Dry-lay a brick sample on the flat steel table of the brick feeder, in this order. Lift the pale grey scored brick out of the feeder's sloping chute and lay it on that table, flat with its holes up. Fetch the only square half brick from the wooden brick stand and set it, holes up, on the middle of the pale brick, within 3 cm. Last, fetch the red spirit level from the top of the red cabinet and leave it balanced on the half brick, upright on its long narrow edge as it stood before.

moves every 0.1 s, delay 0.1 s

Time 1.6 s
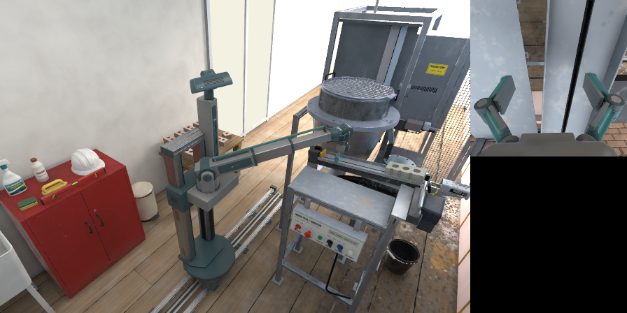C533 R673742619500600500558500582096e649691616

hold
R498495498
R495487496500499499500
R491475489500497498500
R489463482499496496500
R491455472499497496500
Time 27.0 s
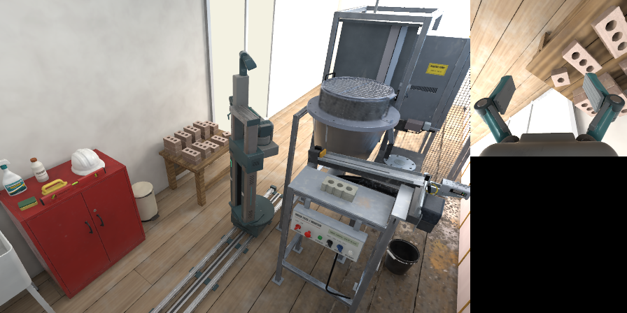C533 R496798900502600507401504483096e505740870

R485546550498493500500
R485546549498492500500
R485547549498492501500
R485547548498493501500
R485548548499493501500
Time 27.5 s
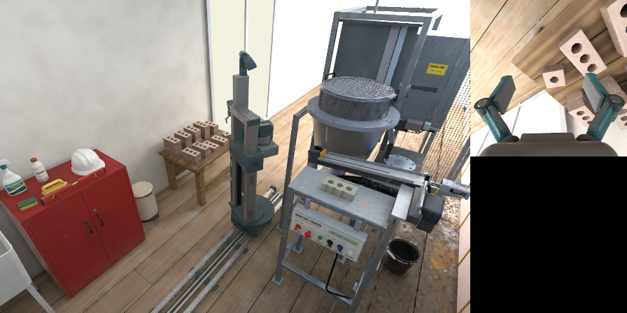C533 R489818921502600504404503472096e498757893

R485549547499493500500
R485550546499493500500
R485550546499494500500
R486552545499494501500
R486552543499494501500
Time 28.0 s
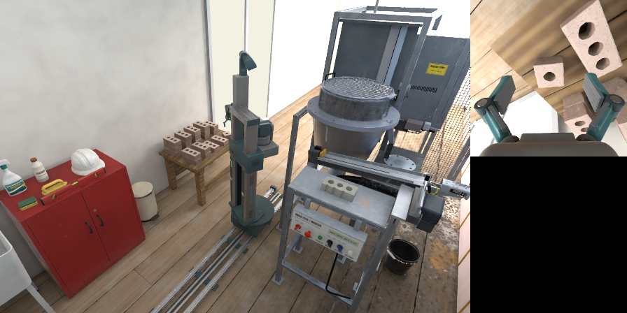C533 R483840941501600502407502463096e491776915

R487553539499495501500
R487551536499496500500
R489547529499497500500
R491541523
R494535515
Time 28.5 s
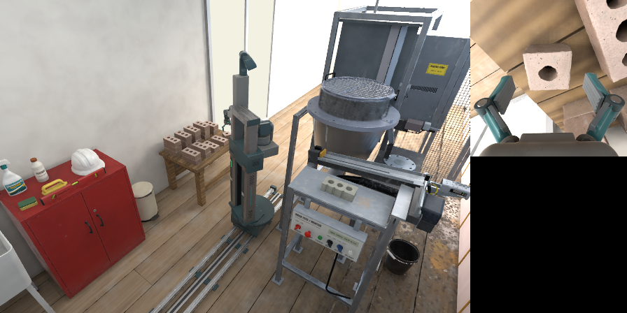C533 R477862957500600500410500457096e486797933

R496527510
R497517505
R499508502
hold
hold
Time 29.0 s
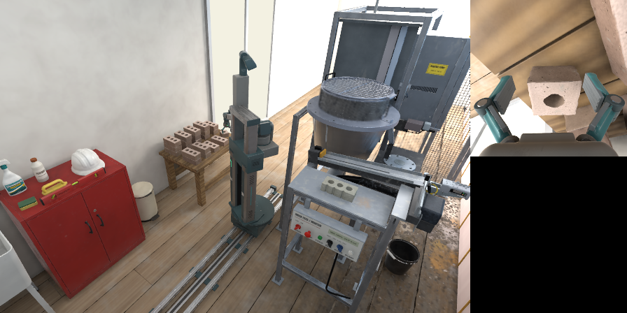C533 R476871960500600500410500456096e484807938

R496498507500499501500
R491497514499500502500
R485498521499500502500
R483501525
R483504524501500500500
R486505520501501499500
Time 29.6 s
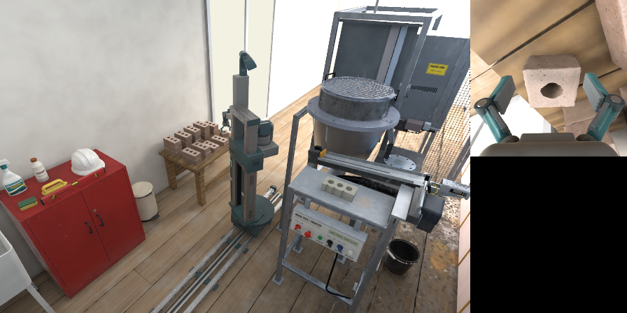C533 R471870966498600499410498456096e481806944

R492504512
R496502506501500499500
R499501501
hold
hold
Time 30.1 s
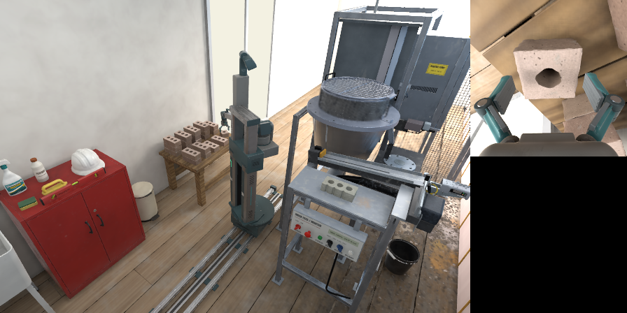C533 R468872971500600500410500457096e476808949

hold
R500501500
R501503499499500500500
R501506499
R501507499
R500507501
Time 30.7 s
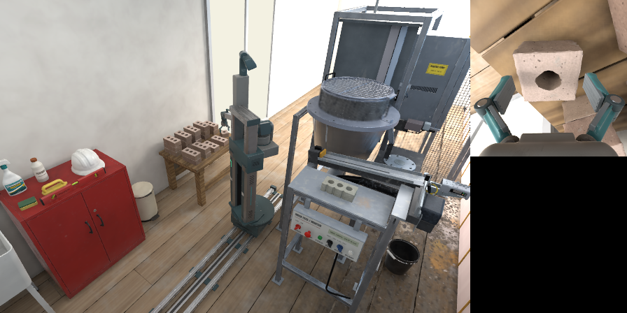C533 R468873971500600500410500456096e477809949

R499507501
R499507502
R499507501
R499507502
R500507502
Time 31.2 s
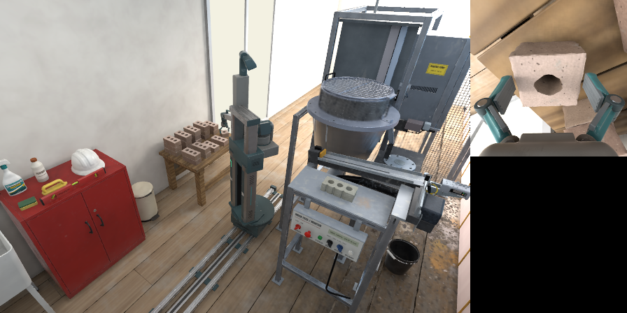C533 R468876971500600500410500456096e476812949

R499507502
R500507501
R499506501
R499507501
R499507502
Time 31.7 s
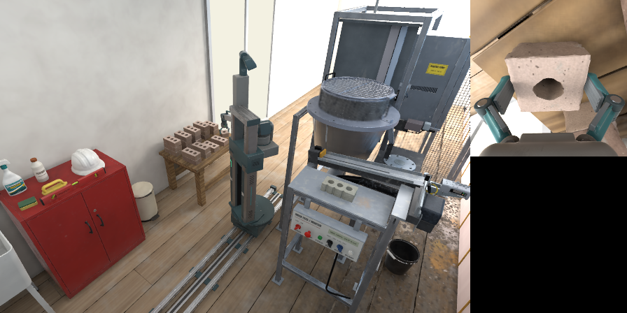C533 R467879972500600500410500456096e476814950

R499507502
R500507502
R500506501
hold
hold
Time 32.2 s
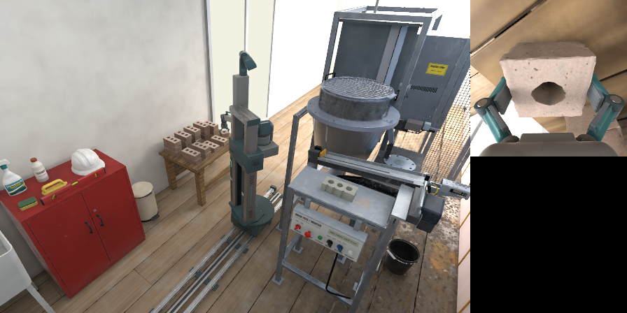C533 R467882973500600500410500456096e476817951

hold
R500500500500500499484
hold
hold
hold
hold
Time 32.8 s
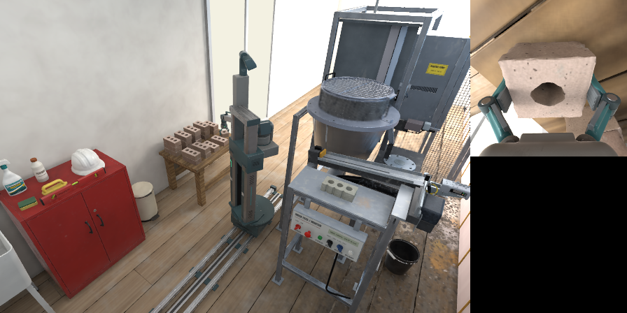C533 R467882973500600500410500456092e475817951

hold
R500498500
R500491500
R500482500
R500469500
R500458498
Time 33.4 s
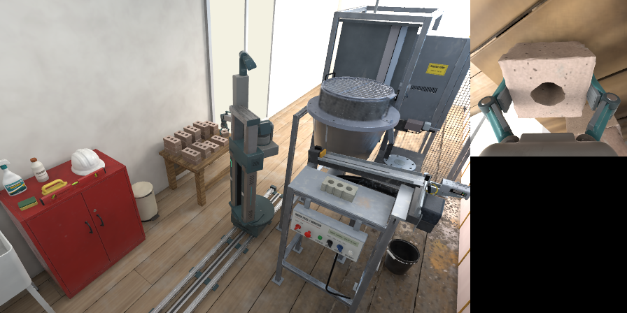C533 R467879973501600500410500456091e475816951

R501447495500501500500
R502440492
R503435487500502500500
R504433482500503500500
R506434476500503500500
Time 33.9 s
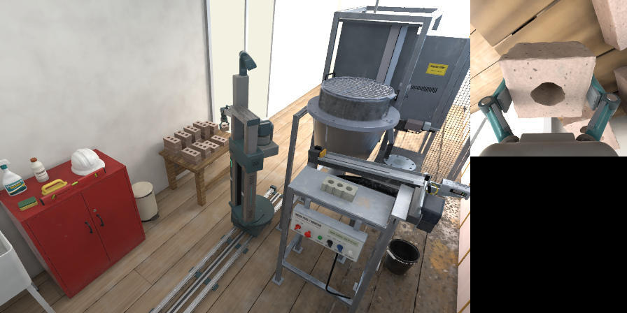C533 R468857970501600500409500458091e476797948

R507435472501503500500
R508437469501504500500
R508439466500504500500
R509441463500505500500
R510442461500505500500
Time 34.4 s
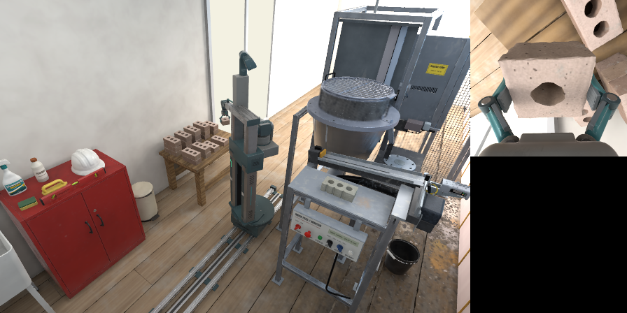C533 R471830957501600500407501463091e480772935

R511444458500505500500
R511446456500505500500
R511448455500506500500
R512449453500506500500
R512450452500506500500
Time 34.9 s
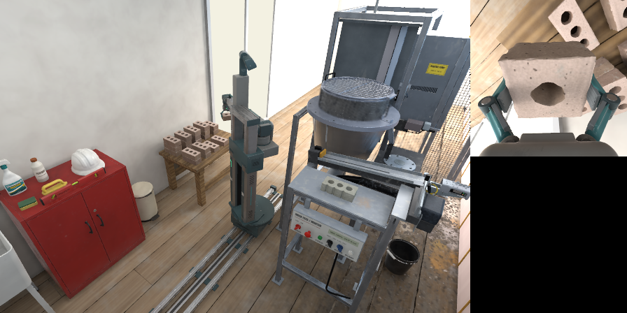C533 R476807939500600501404501471091e485751917

R513452451500506500500
R513453450500506500500
R513454449500507500500
R513455447500507500500
R513456447500507500500
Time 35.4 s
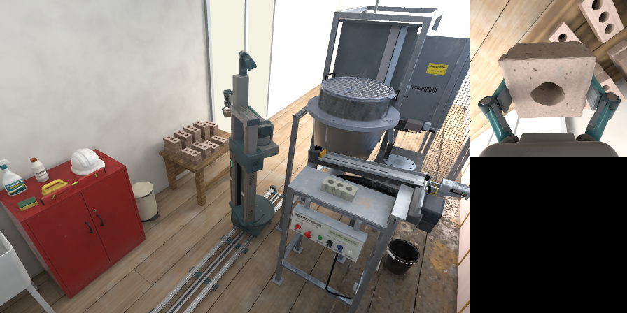C533 R482787918500600501402501480091e491734896

R513458446500507500500
R514459445500507500500
R514460445500507500500
R514461444501507500500
R514462444500507500500
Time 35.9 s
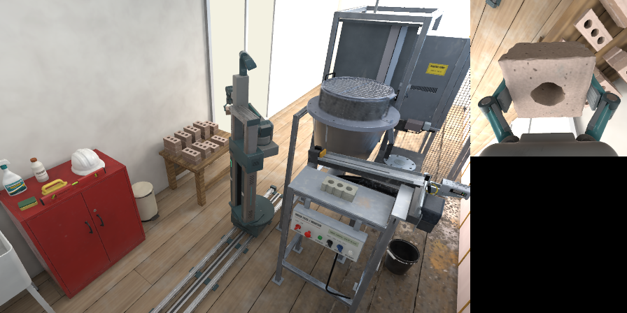C533 R488770894500600501400501491091e497719873

R514463443500508500500
R514465442500508500500
R514467441500508500500
R514470443500507500500
R514473448500507500500
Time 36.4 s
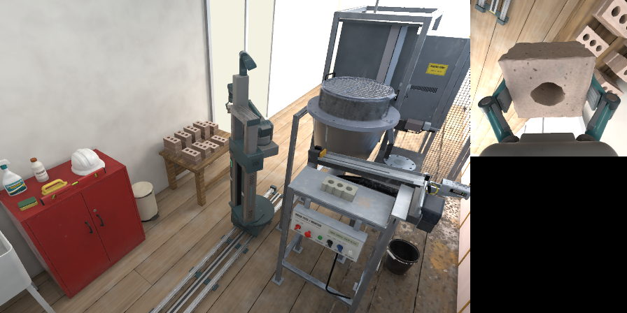C533 R494755869501600502400501503091e504707849

R511479458500505500500
R508485469500504500500
R504491483
R502495493
hold
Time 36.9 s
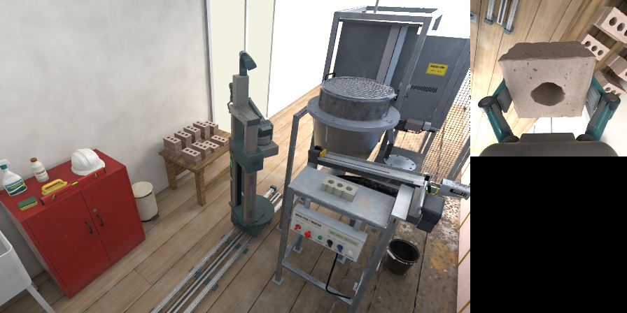C533 R498749854501600503400500509091e509701833

hold
hold
B498499496
B496498491
B494497485
B492496479
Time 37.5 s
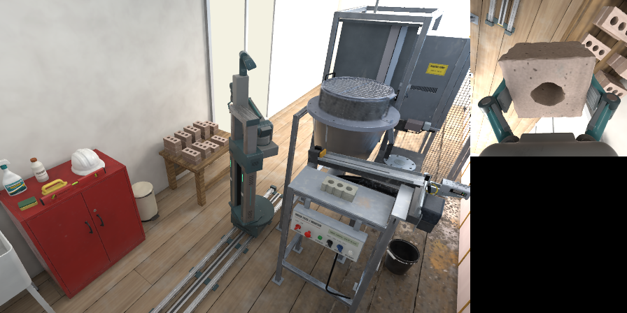C533 R500749854501600502401500511091e509701832

B490494473
B488492467
R500497499 B485491462
B482489456
B480486451
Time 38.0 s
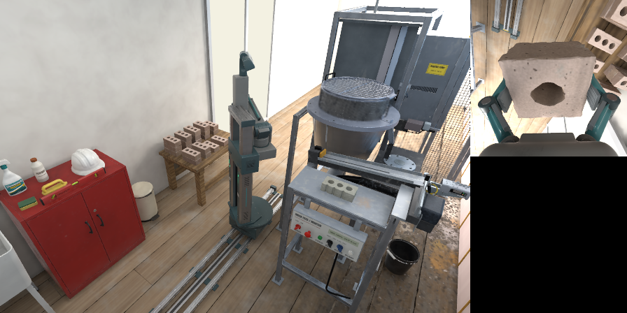C533 R511749852501600502403500524091e518701829

B478483446
B476480442
B474477438
B472474434
B472470430
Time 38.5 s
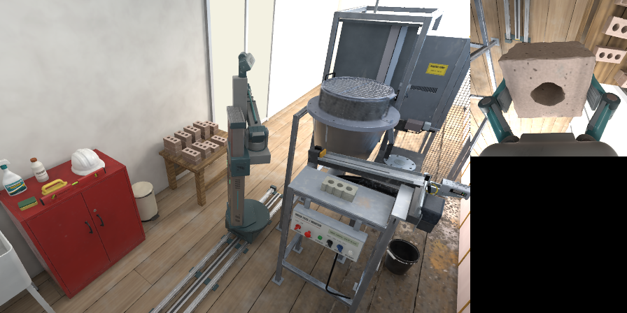C533 R527749843501600502410500543091e528701820

B472465426
B471462423
B471458421
R498497500500500499500 B473454419
B475451417
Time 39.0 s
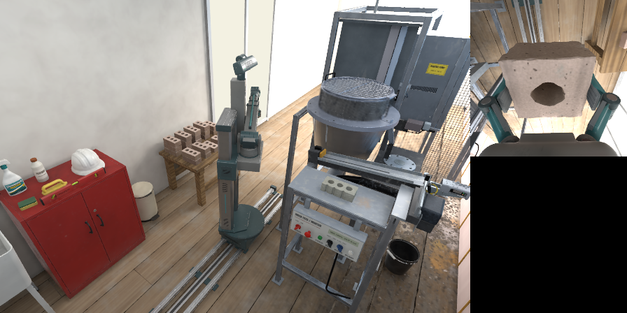C533 R548749818502600501426500567091e542701797

R500497499 B478448415
B481445414
B484444414
B488443415
B492443415
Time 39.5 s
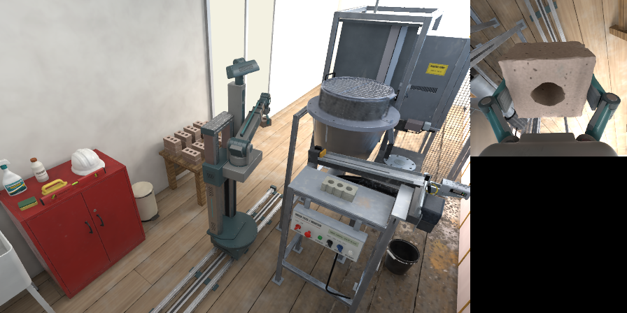C533 R567749776502600501451500587091e554701759

B495443415
B499445416
B502447418
B505449421
B509452423
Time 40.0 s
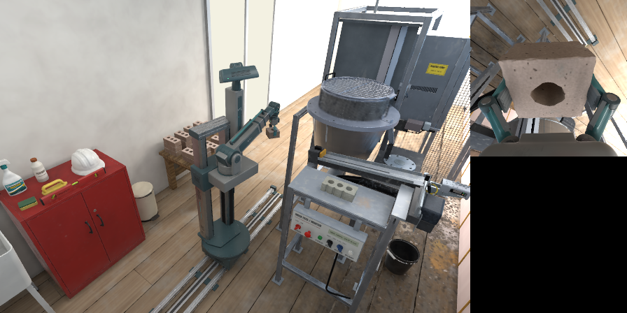C533 R578749724502600500480500598091e560701713

B511456426
B512460429
B513464433
B513467436
B513471441
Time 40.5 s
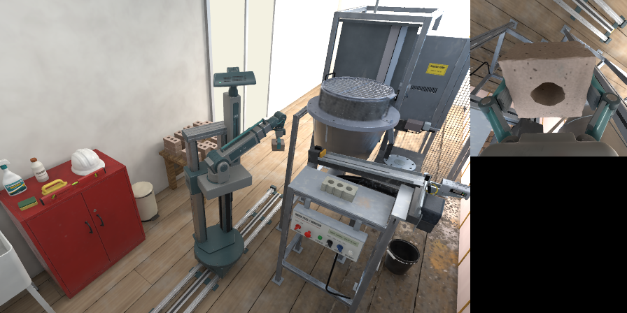C533 R582749676502600499507501600091e560701669

B514475445
B513479450
B512482455
B511485461
B509488466
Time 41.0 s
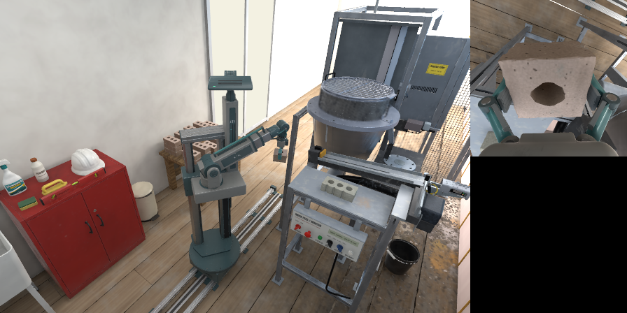C533 R581749642502600499526501597091e558701637

B508490472
B506493478
B504495484
B503497489
hold
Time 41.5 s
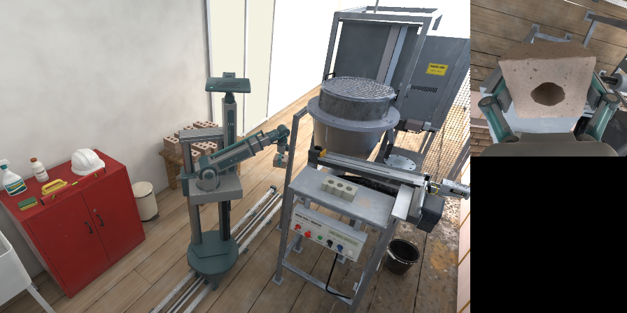C533 R579749626502600499535501594091e556701623

hold
hold
hold
hold
hold
